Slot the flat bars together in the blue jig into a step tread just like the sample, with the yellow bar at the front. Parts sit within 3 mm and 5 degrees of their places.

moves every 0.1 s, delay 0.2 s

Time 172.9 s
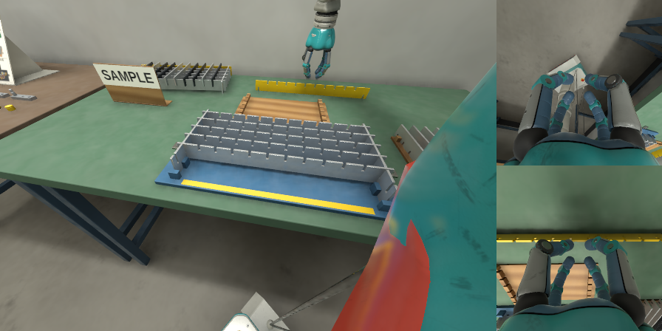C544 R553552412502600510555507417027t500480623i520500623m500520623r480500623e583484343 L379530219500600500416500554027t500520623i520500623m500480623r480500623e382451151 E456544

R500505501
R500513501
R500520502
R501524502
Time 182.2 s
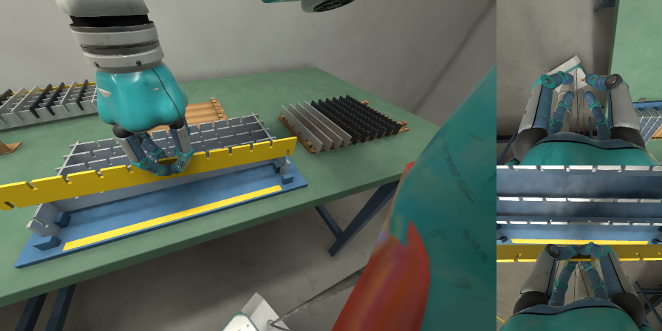C544 R471546294499600499590501456003t500491622i509500622m500507622r493500623e529495340 L379531219501600500416500554027t500520623i520500623m500480623r480500623e382451151 E456544

R501504500
R499503497
R499502495
R500502497
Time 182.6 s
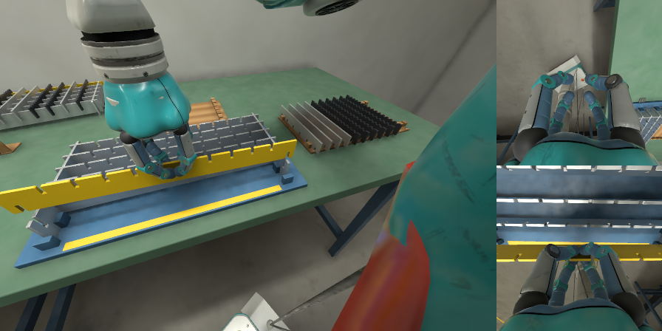C544 R471548294499600499590500456003t500491622i509500622m500507622r493500623e530496340 L379530219500600500416500554027t500520623i520500623m500480623r480500623e382451151 E456544

R501503501
R502503503
R502502503
R501502499
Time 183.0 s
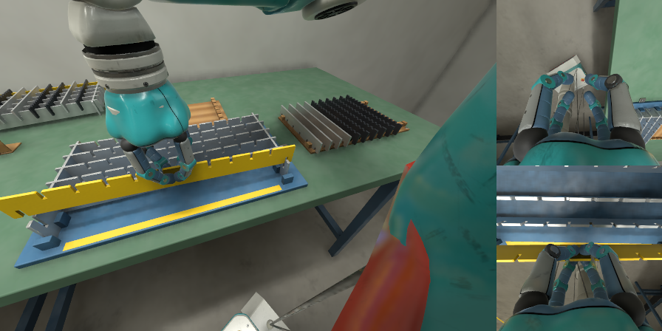C544 R471550294499600498590500456003t500491622i509500622m500507622r493500623e529497339 L379530219500600500416500554027t500520623i520500623m500480623r480500623e382451151 E456544

R500502496
R499502495
R500502498
R501502501
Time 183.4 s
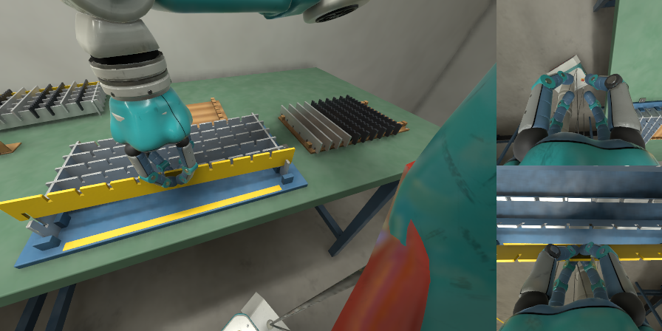C544 R471552293499600499590501456003t500491622i509500622m500507622r493500623e530498339 L379530219500600500416500554027t500520623i520500623m500480623r480500623e382451151 E456544

R502502504
R501502503
R500501500
R498501497501500499500
